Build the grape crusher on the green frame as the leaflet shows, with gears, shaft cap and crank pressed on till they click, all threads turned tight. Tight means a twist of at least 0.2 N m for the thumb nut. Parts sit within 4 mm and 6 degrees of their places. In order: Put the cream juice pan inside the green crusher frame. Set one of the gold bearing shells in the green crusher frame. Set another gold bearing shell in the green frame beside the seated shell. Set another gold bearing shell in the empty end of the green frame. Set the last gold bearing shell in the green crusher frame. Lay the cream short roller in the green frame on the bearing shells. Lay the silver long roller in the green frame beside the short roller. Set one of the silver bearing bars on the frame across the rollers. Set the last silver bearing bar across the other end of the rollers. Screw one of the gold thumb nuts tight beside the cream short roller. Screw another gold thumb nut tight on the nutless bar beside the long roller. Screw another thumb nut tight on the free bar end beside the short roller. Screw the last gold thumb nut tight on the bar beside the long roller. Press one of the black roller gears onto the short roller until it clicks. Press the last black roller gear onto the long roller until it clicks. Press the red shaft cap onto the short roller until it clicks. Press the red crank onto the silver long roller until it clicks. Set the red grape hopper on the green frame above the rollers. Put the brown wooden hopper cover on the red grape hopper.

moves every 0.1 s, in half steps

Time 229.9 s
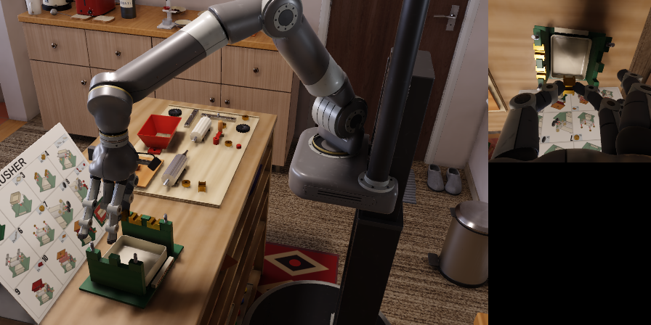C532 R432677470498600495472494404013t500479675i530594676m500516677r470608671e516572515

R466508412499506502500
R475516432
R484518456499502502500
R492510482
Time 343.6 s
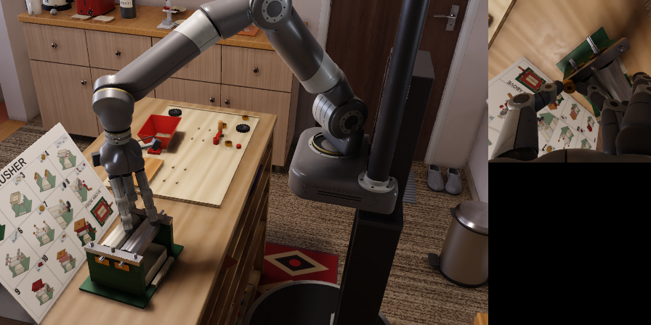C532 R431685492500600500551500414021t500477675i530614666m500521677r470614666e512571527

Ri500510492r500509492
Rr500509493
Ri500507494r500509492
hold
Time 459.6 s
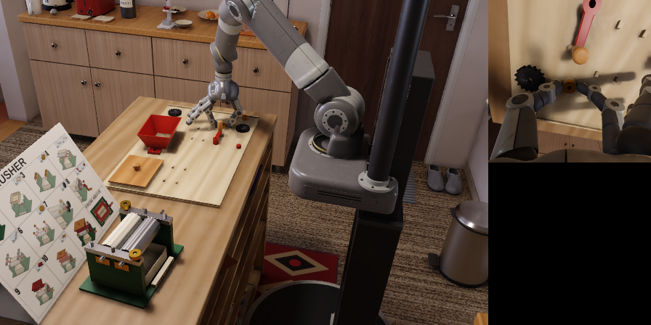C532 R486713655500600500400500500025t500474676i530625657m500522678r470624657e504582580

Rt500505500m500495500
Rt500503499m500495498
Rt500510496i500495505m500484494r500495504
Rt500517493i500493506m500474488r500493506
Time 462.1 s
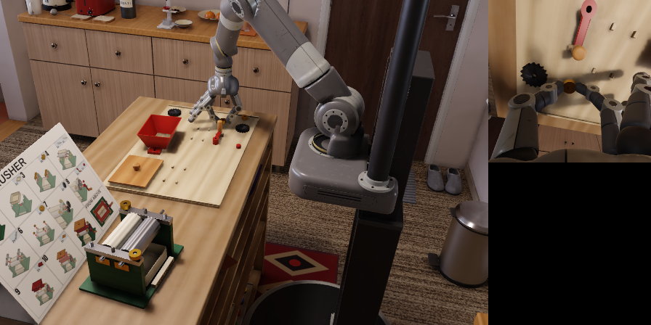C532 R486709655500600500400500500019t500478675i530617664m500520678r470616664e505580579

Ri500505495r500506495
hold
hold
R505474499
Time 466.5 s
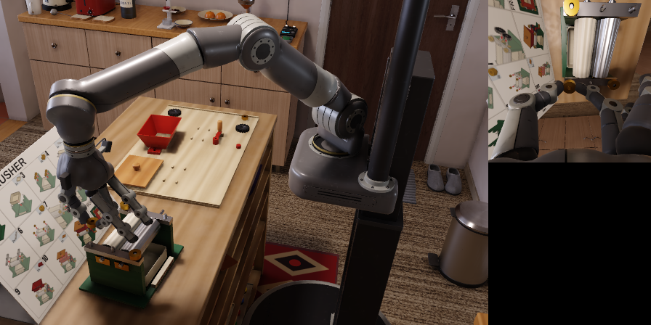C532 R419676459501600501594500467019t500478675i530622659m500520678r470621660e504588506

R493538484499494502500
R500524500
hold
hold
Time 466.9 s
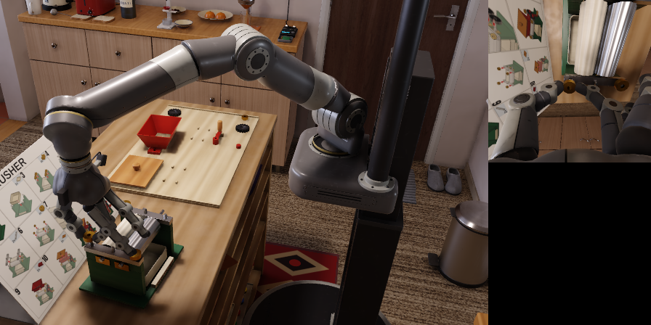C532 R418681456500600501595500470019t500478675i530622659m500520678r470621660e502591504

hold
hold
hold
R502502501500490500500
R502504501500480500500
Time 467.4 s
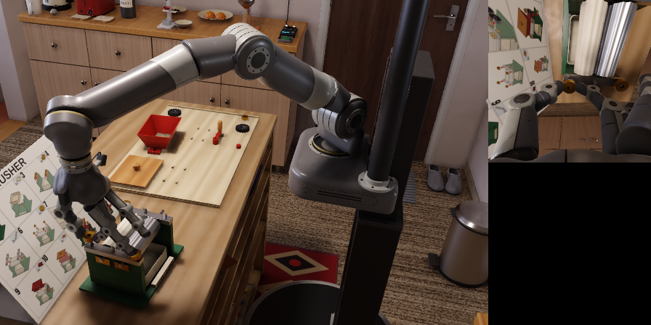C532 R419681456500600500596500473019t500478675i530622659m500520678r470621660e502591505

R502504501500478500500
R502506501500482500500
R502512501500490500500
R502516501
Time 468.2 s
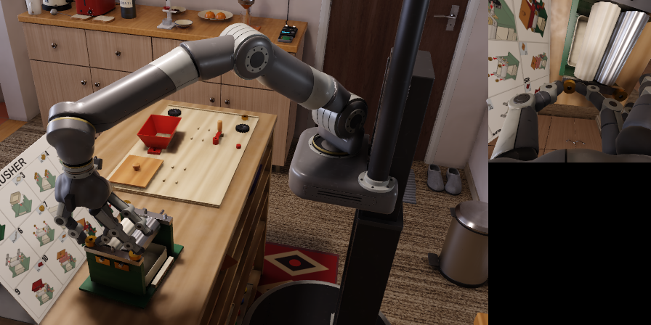C532 R419684456500600500599500485019t500477675i530622659m500519678r470621660e501591505

R500502500500560500500
R500502500500582500500e512500479
R500502500500598500500
R500502500500606500500
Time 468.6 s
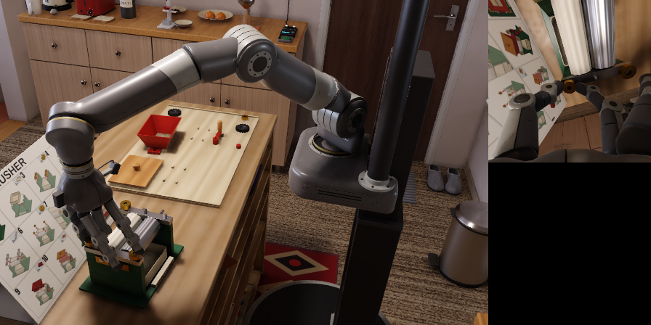C532 R419684456500600500574500432019t500478675i530622659m500519678r470621660e503592502

R498502499500606500500
R498502499500606500500
R498502499500606500500e515508474
R498502499502606501500
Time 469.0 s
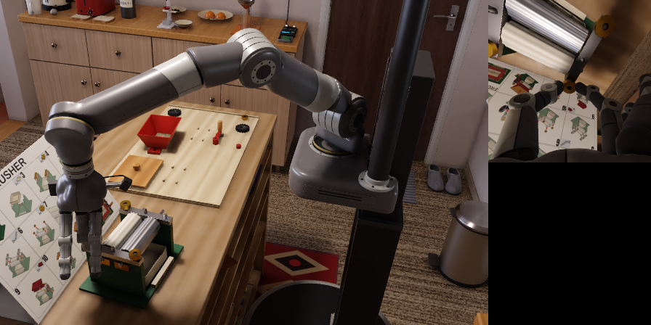C532 R419684456501600500501500400019t500478675i530622659m500519678r470621660e506593497

R498502499502604501500
R497502501500606500500
R497502501500606500500
R497502501500606500500e514514473
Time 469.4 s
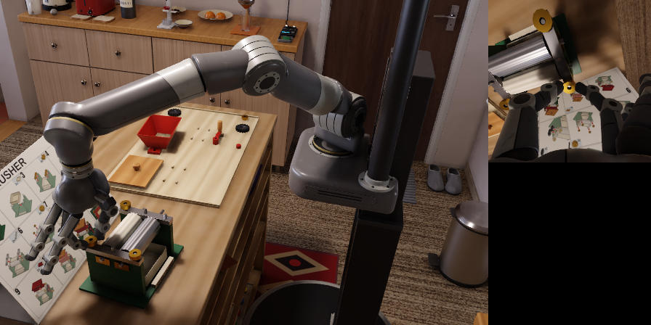C532 R419684456500600500435500424019t500477676i530622659m500519678r470621660e508595492

R497502501500606500500
R497502501500604500500
R499502502500604500500
R499502502502606501500
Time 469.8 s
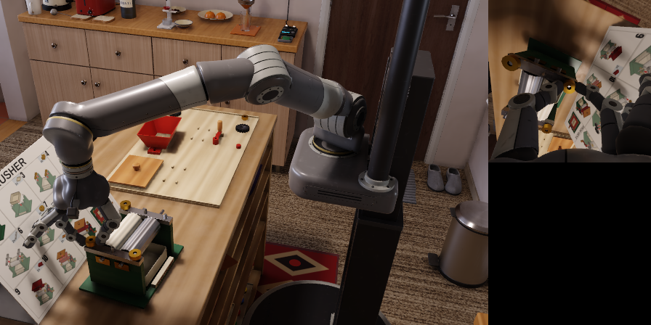C532 R419684456500600500400500505019t500477676i530622659m500519678r470621660e511598487

R498502503500606500500e511522474
R498502503500606500500
R498502503500610500500
R499502502500612500500
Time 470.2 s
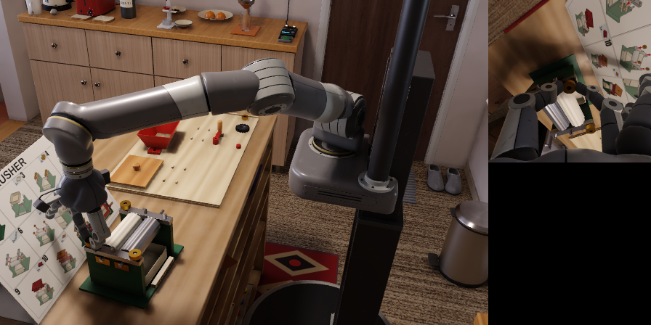C532 R419685456500600500437500577019t500477676i530622659m500519677r470621660e513603482

R501502503500610500500
R501504503500610500500e509530473
R499502502500610500500
R501502503500612500500
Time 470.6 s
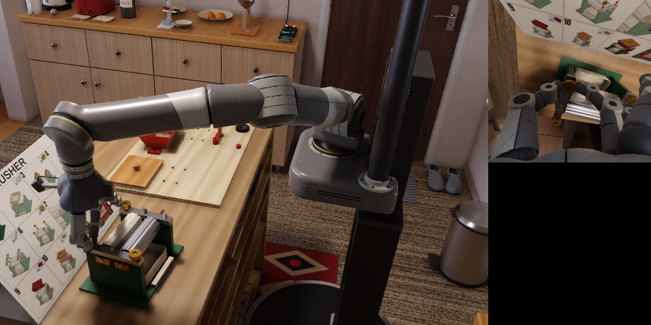C532 R419684456500600500517500599019t500477676i530622659m500519678r470621660e515608477

R501504503500610500500
R499502502501610498500e501538482
R499502502501612498500
R501504503500606500500
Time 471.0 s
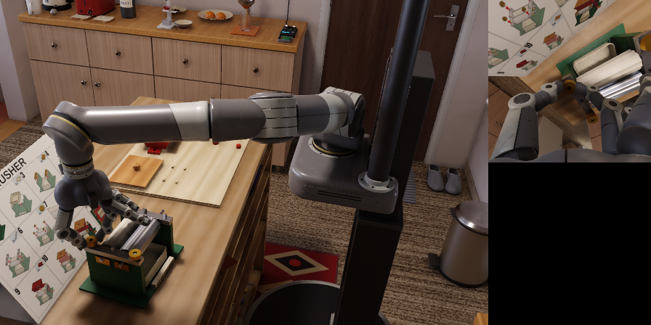C532 R419685457500600500580500561019t500477676i530622659m500519678r470621660e516616473

R501504503500588500500
R499502502500564500500
R499502502500532500500
hold
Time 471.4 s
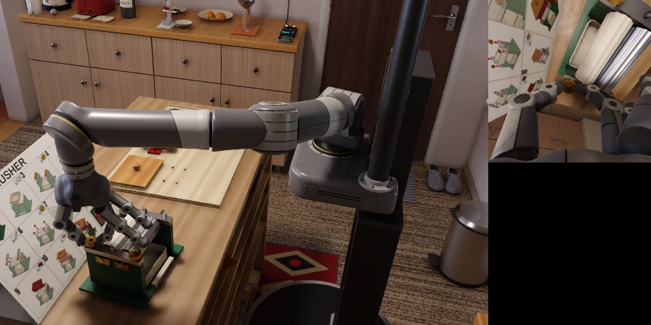C532 R419685456500600500600500506019t500477676i530622659m500519678r470621660e517620471

hold
Rt500512496i500502499m500481493r500503498
Rt500503499i500501500m500495499r500501499
Rt500499500i500499501m500501500r500499500
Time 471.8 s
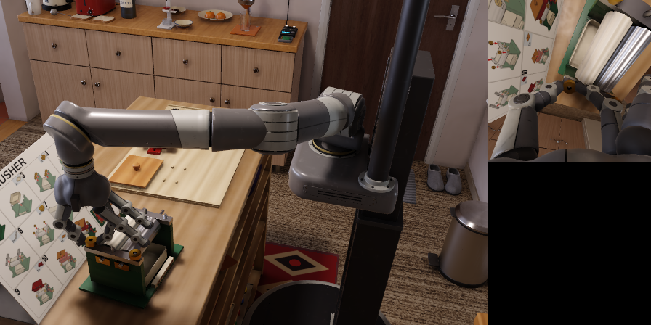C532 R419685456500600500600500505020t500477676i530624658m500520678r470622659e517620471

Rt500498500i500499500m500502500r500499501
Rt500497500i500499500m500503500r500499501
Rt500495500m500505500r500499501
Rt500493500i500501499m500507500r500501499
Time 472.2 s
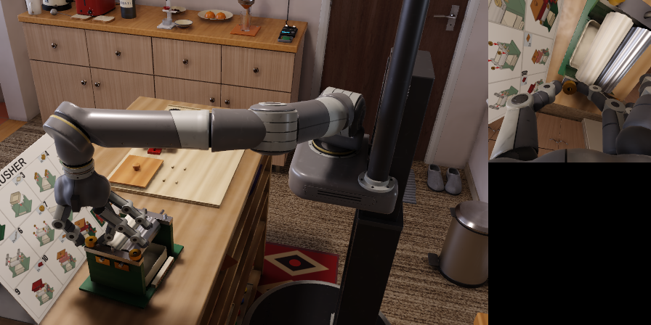C532 R419685457500600500600500505029t500473676i530622659m500525678r470621660e517620471

Rt500495500i500502499m500505500r500503498
Ri500502499
Ri500501499r500502498
hold
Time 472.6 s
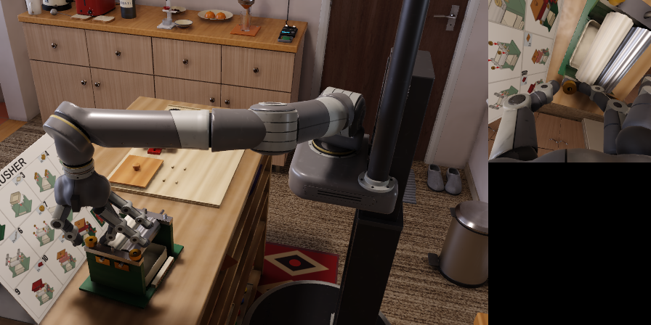C532 R419685457500600500600500505036t500469676i530624657m500528678r470622659e517620471

Rm500502500r500502498
R500498500500492500500r500504496
R500496500500466500500i500501500r500504496e499496502
R500496500500438500500
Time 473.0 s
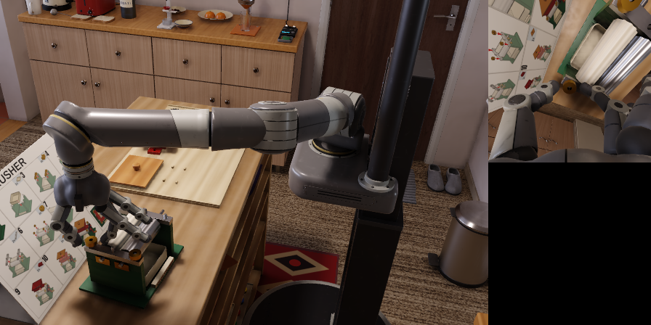C532 R419685457500600500597500523038t500469676i530625656m500530678r470622659e517619471

R500496500500414500500m500499500r500504496
R499494502500400500500m500499500r500503497
R499496502500394500500
R500498500500394500500
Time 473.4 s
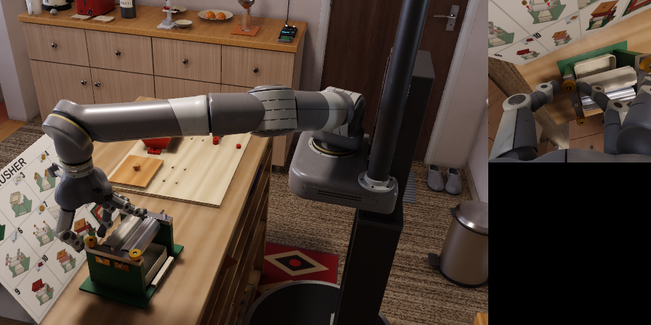C532 R419684457500600500562500579037t500469676i530625657m500529678r470621660e516612475

R500500500500394500500e497472517
R500498500500394500500
R500498500500394500500r500503497
R500500500500394500500
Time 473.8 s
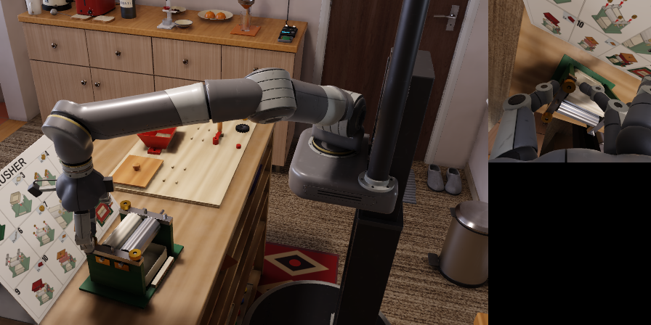C532 R419684456500600500483500599037t500469676i530625657m500529678r470621660e514605479

R499500502500394500500e493480519
R500498500500394500500r500503497
R500500500500396500500
R500498500500396500500r500503497
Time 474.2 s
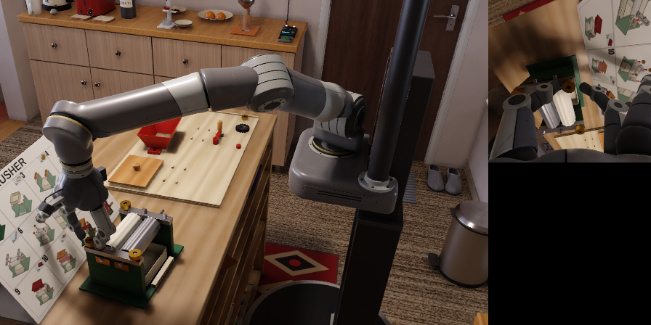C532 R418684456500600500416500555037t500469676i530625657m500529678r470619662e512601484

R500498500500394500500r500503497
R500498500500394500500r500503497e491486520
R500500500500394500500r500503497
R501500498500394500500r500503497
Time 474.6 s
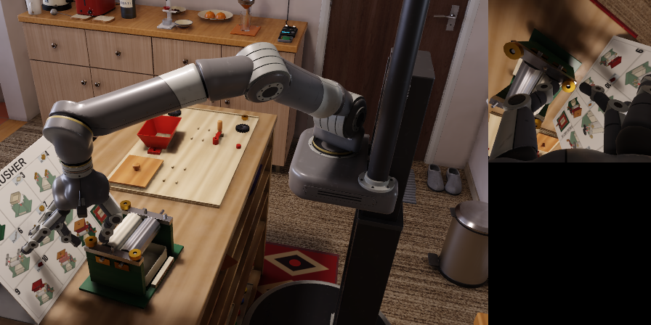C532 R418684456500600500406500465037t500469676i530625657m500529678r470617664e510597489

R501500498500394500500
R500498500500394500500r500505496
R502500501500394500500r500506495e489492519
R502500501500394500500r500505496
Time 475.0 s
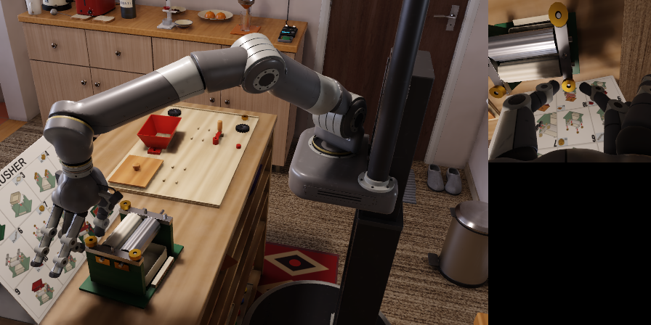C532 R419684456500600500462500407037t500469676i530625657m500529678r470619662e508594494

R503500499500394500500r500505496
R500500500500396500500r500505496
R500502500500398500500r500505496
R502504501500412500500
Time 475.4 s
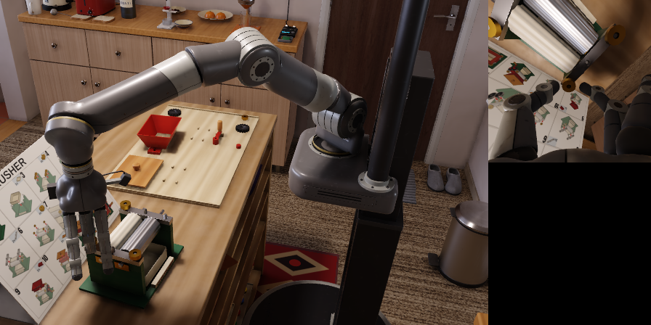C532 R419684456500600500540500408037t500469676i530625657m500529678r470624658e505592500

R502504501502434501500e497498505
R500502500502466501500
R501502498r500502498
hold
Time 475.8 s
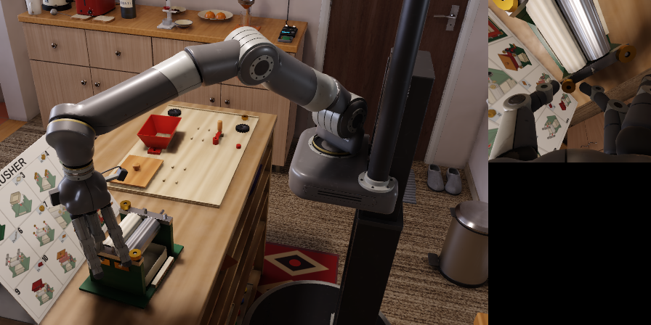C532 R419685456500600500559501419037t500469676i530625657m500529678r470623659e504592500

hold
R502498501t500505500m500495500r500502498
R502496501
Rt500505500m500495500
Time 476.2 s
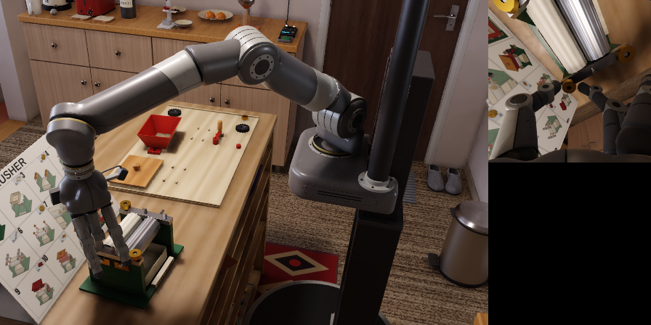C532 R419685456500600500559500419029t500473676i530625657m500525678r470622659e504592501

Rt500505500m500495500
Rt500505500m500495500
R502500501t500505500m500495500
Rt500501500m500499500
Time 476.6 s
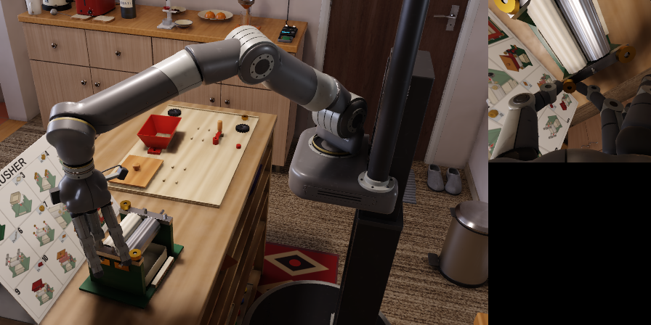C532 R419684456500600500559500419022t500476676i530625657m500522679r470622660e504592501

Rt500507497i500498502m500488495r500501499
Rt500514494i500494505m500478490r500497502
Rt500519492i500492507m500472487r500493505
Ri500492506r500492506
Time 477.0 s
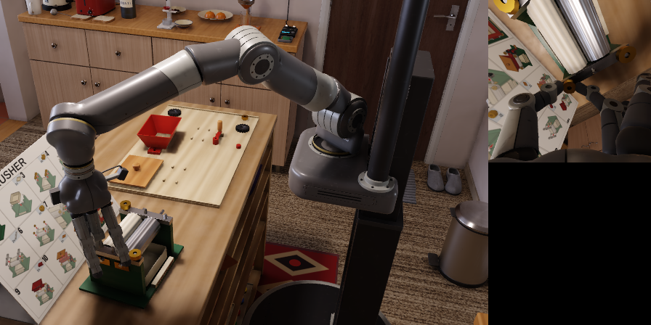C532 R419685456500600500559500419019t500477675i530619662m500520677r470613667e504592501

Ri500492506m500473488r500495503
Rt500518493i500506495r500504497
Rr500505497
Rr500505497
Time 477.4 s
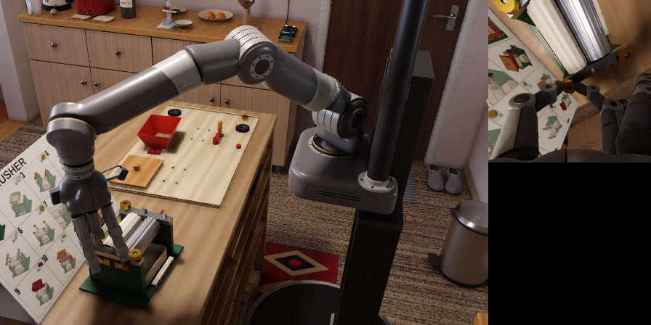C532 R419685456500600500559500419019t500477675i530621661m500520677r470610669e504592501

Ri500504496r500504497
Ri500504496r500504497
hold
hold
hold
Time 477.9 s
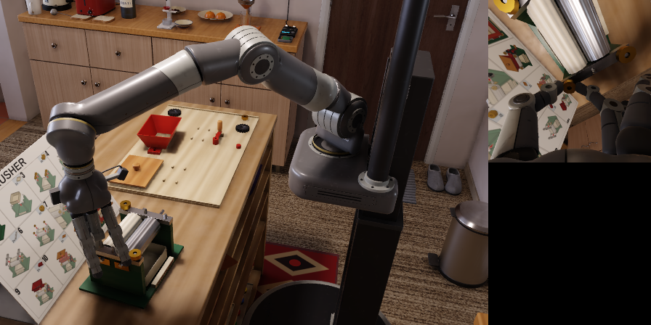C532 R419685456500600500559500419019t500477675i530623658m500520677r470615666e504592501

hold
hold
R500498500500528500500
R500500500500560500500
R500500500500584500500
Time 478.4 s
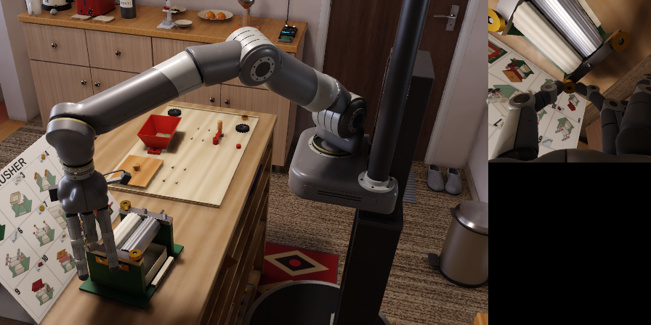C532 R419685456500600500531500405019t500477675i530623658m500520677r470615665e505592499

R498498499500600500500
R498500499500606500500e513510475
R498500499500606500500
R498500499500608500500
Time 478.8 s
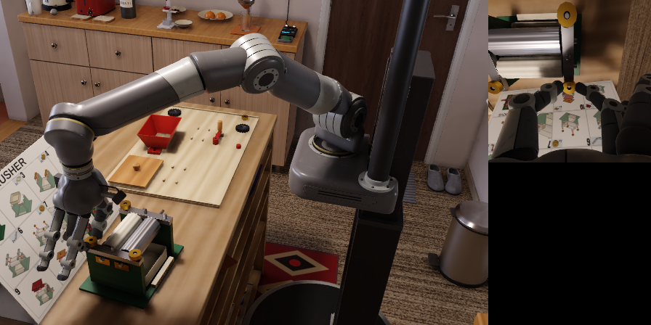C532 R419685456500600500452500412019t500477675i530623658m500519677r470615665e507594495

R498500499500608500500
R498500499499606502500e514512473
R497500501499606502500
R497500501500606500500
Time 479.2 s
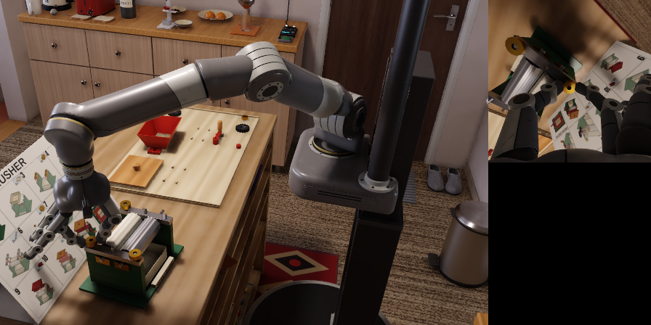C532 R419685456500600500406500467019t500477675i530623658m500519677r470615665e510597489

R497500501500606500500
R496500502500606500500
R496500502500608500500e509522473
R496500502500608500500
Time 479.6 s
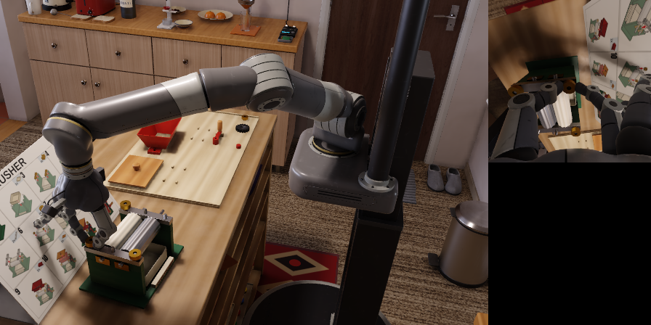C532 R419685456500600500417500556019t500477675i530623658m500519677r470615665e512601484

R498500503502606501500
R498500503500606500500
R498500503500608500500e509526477
R498500503500608500500
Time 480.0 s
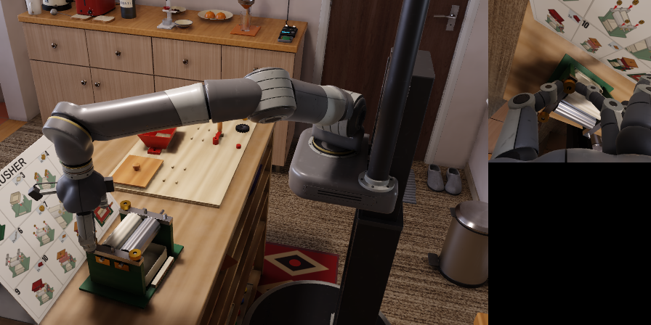C532 R419685456500600500486500599019t500477675i530623658m500519677r470615665e514605479

R498500503502606501500
R500500504502606501500
R500500504500608500500e508534479
R500500504500608500500
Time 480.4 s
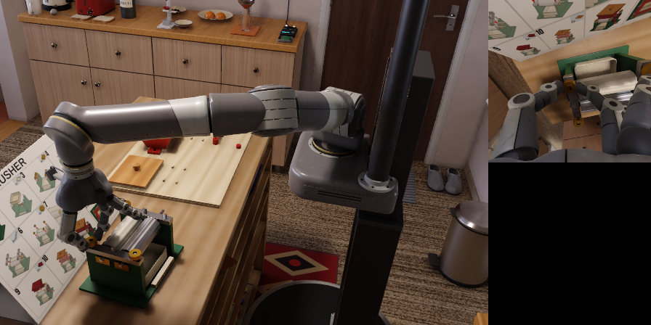C532 R419685456500600500564500577019t500477675i530623658m500519677r470615665e516612474

R500500504500606500500
R501500503500604500500
R501500503500592500500
R501500503500574500500
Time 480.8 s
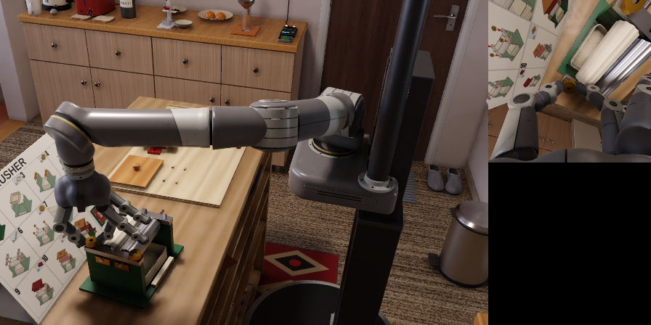C532 R419685456500600500599500514019t500477675i530623658m500519677r470615665e517618471

R501500503500542500500
R501500503500514500500
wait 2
Rt500510496i500502498m500485494r500502498
Rt500501500i500501500m500498500r500501500
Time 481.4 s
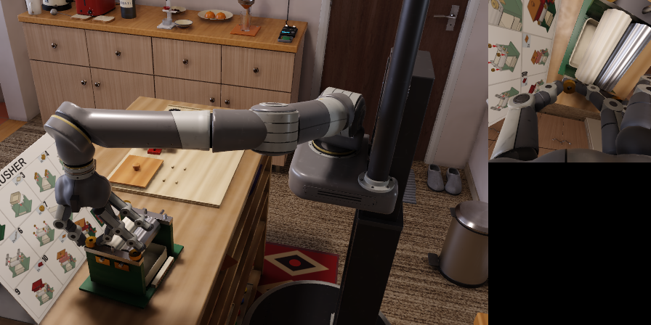C532 R419685456500600500600500501020t500477675i530623659m500520677r470614666e517620470

Rt500499500m500501500r500501500
Rt500498500m500502500
Rt500497500i500499501m500503500
Rt500494500i500501500m500506500r500501499
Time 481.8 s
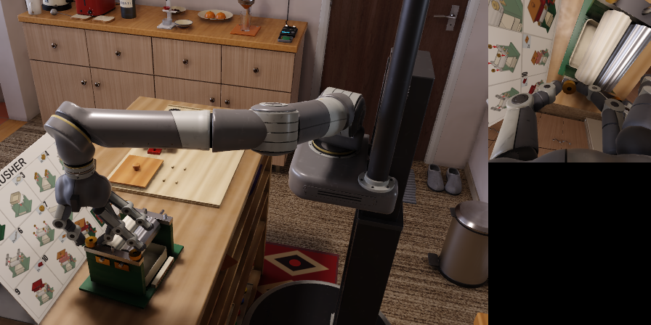C532 R419685457500600500600500501026t500474676i530623658m500523678r470615666e517620470

Rt500494500m500507500r500506495
Rt500496500i500501499m500505500r500506495
Rr500509492
Rr500508493
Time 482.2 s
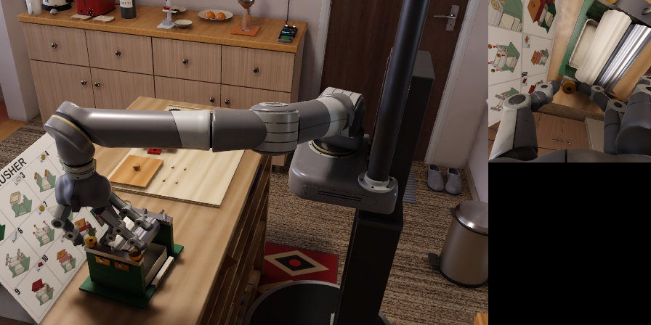C532 R419685457500600500600500502036t500469676i530622659m500528678r470618663e517620470

Ri500503497r500508493
Rm500502501r500505496
R499498502500486500500r500504496
R499496502500460500500r500502498e495492504
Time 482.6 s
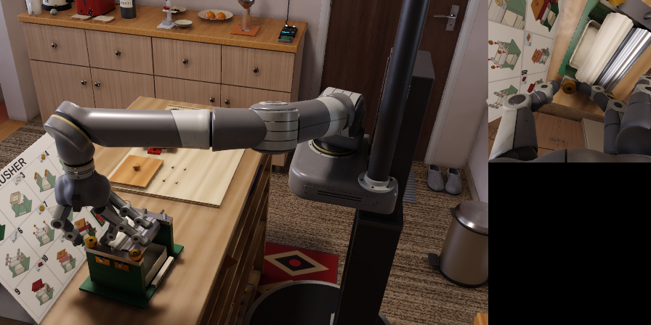C532 R419685457500600500599500510037t500469676i530622659m500529678r470624658e517619471

R499496502500432500500
R500496500500410500500
R500496500500398500500
R497496501500394500500m500499500
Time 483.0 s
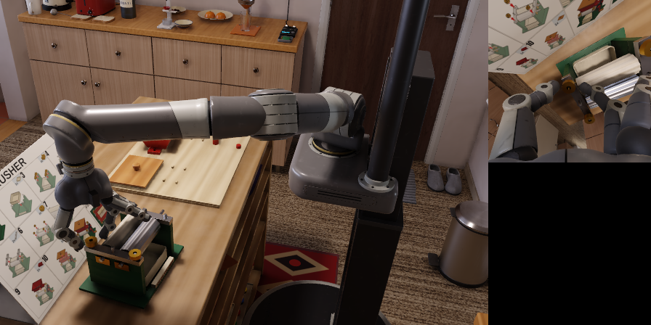C532 R419684457500600500576500565037t500469676i530622659m500530678r470625657e516613474

R498498499500394500500e495474516
R500498500500394500500
R500500500500394500500
R500498500500394500500
